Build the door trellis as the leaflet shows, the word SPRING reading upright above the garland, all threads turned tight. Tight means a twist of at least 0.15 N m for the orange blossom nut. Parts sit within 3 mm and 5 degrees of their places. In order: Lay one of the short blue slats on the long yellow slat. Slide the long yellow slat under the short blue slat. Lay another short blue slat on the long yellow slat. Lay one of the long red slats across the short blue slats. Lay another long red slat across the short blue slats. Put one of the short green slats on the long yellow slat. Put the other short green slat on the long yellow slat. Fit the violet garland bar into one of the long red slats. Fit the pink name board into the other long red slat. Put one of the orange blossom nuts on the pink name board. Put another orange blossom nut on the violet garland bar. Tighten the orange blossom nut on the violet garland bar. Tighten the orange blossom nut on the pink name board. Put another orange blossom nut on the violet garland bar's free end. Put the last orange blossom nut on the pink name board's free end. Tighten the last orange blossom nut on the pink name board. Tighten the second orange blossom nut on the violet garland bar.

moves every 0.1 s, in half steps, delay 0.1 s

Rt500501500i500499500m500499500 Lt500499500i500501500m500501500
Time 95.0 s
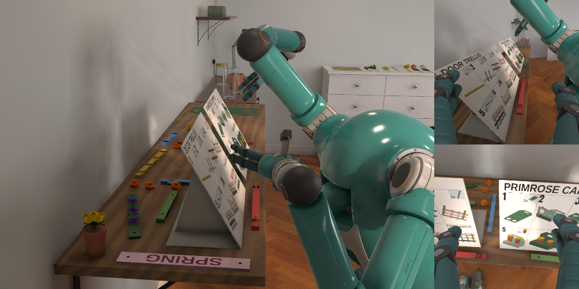C514 R523559663432573503500496600126t500425646i512574647m488574647e524514597 L526571515483507598597517515126t500575645i512426647m488426647e569633447

R500496500t500509500i500491500m500491500 L500496500t500491500i500509500m500509500
R500490500t500512500i500488500m500488500 L500490500t500488500i500512500m500512500
R500490500t500511500i500489500m500489500 L500490500t500489500i500511500m500511500
Rt500508499i500490499m500490499 Lt500492500i500511500m500511500
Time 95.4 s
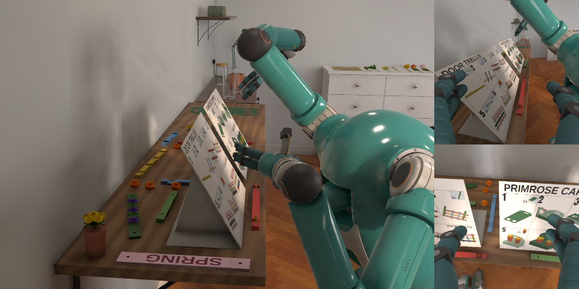C514 R523557663432573503500496600112t500435646i512563647m488563647e524513597 L526570515483507598597517515112t500565646i512436647m488436647e568632447

Rt500506500i500489500m500489500 Lt500493500i500511500m500511500
Rt500506500i500489500m500489500 Lt500494500i500511500m500511500
Rt500506500i500488500m500488500 Lt500494500i500511500m500511500
R500498500t500507500i500489500m500489500 L500498500t500494500i500511500m500511500
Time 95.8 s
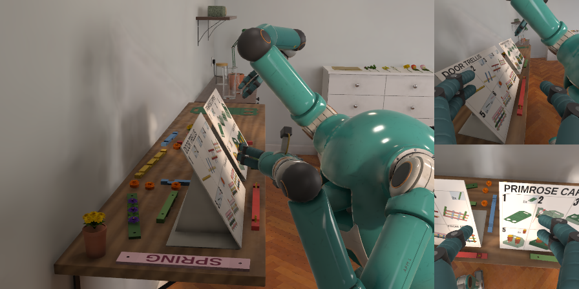C514 R523557663432573503500496600091t500443646i512551647m488551647e524513597 L526569515483507598597517515091t500557646i512449647m488449647e568631447

R502490499t500508500i500496500m500496500e504488499 L502488499t500493500i500510500m500510500e503488497
R502474501t500508500i500495500m500495500e510472497 L502472499501500502500t500492500i500504500m500504500e507470494
R504460501501500502500t500509500i500496500m500496500e513458496 L502458501t500491500i500503500m500503500e509454493
R504448501499500502500t500501500i500499500m500499500e517452495 L502448501498500501500t500495500i500501500m500501500e505444495
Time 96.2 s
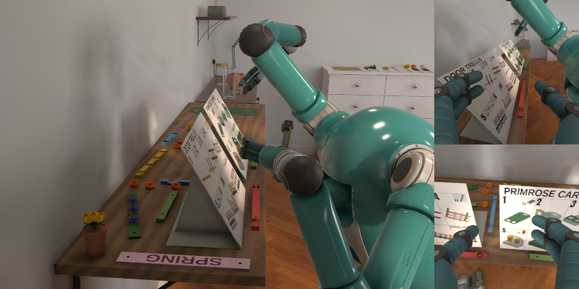C514 R524553663432573503500496600074t500452646i512543647m488543647e525510597 L526565515483507598597518515073t500548646i512458647m488458647e568628446

R502446501t500506499i500493499m500493499e517450495 L502444501498500501500t500496499i500508499m500508499e505440496
R500454500t500516498i500485498m500485498e515454494 L502452501t500486498i500515498m500515498e513448501
R502458499501500502500t500504500i500499500m500499500e515456494 L500456500501500502500t500497500i500499500m500499500e516452504
R502458501e517456493 L500458500i500495500m500495500e516452504
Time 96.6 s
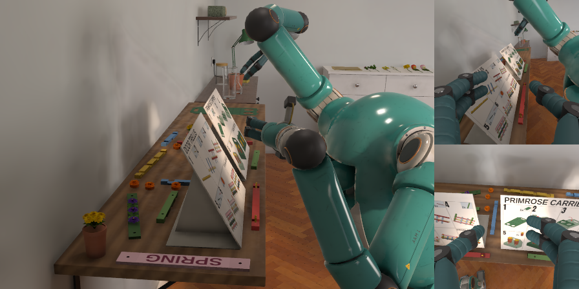C514 R524542663431572502500497600053t500463645i512533646m488533646e529500596 L527553515483508598597518515053t500538645i512468646m488468646e569615445

R501458502e517458493 L502460499i500492501m500492501e518452503
R500462500e516462491 L500464500t500502500e520454505
R498464499e516466489 L498466501e523452506
R495474497501500498500i500501500m500501500e513474488 L496476499499500498500e529458508
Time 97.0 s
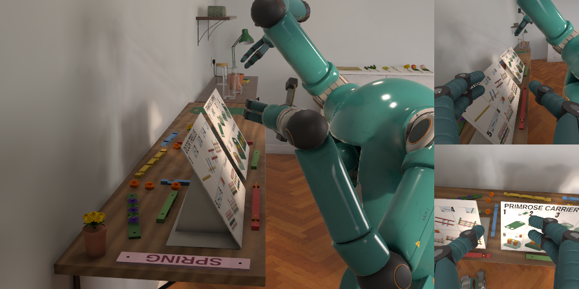C514 R525532663430572502500497600063t500459646i512539647m488539647e533490594 L527544515483507598597519515064t500541646i512460647m488460647e573605446

R493490498501500496500e507486488 L493492498501500496500e530470510
R491502498e498500492 L493506498
hold
hold
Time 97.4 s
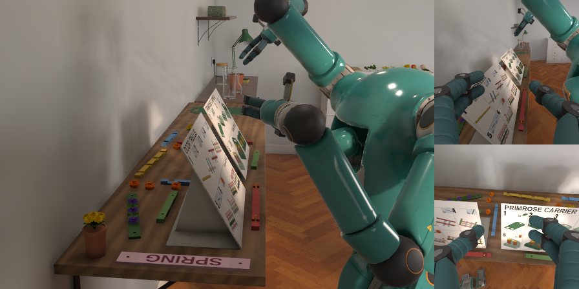C514 R523531663432573503500496600064t500459646i512540647m488540647e535487592 L526543515484507598597517515064t500541646i512460647m488460647e579598448

hold
R504496501500500500500 L502496501
R502498499 E507502
E529509
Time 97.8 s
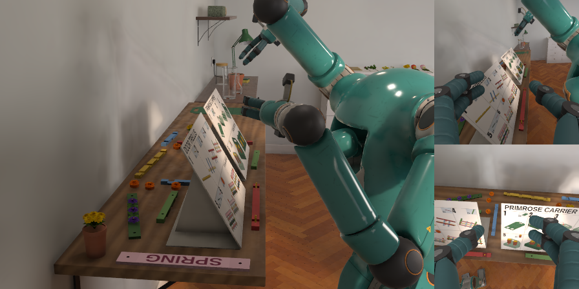C514 R523531663432573503500496600064t500459646i512540647m488540647e534487592 L526543515484507598597517515064t500541646i512460647m488460647e578599448

E560518
E587526
E598529
E588526
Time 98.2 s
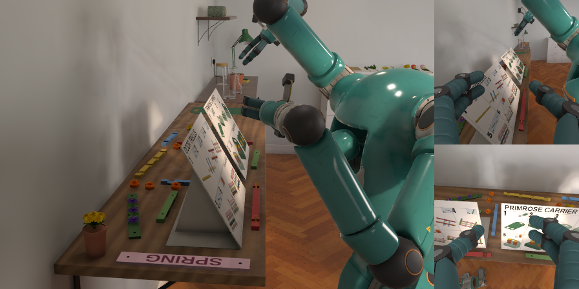C514 R523531663432573503500496600064t500459646i512540647m488540647e534487592 L526543515484507598597517515064t500541646i512460647m488460647e578599448

E558517
hold
hold
hold
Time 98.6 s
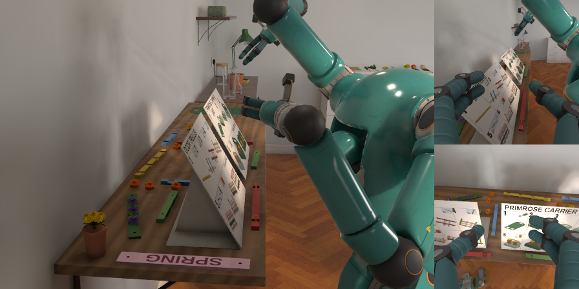C514 R523531663432573503500496600064t500459646i512540647m488540647e534487592 L526543515484507598597517515064t500541646i512460647m488460647e578599448

hold
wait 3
L501500502498500500500
L502500507494502501500
L502500515489504501500
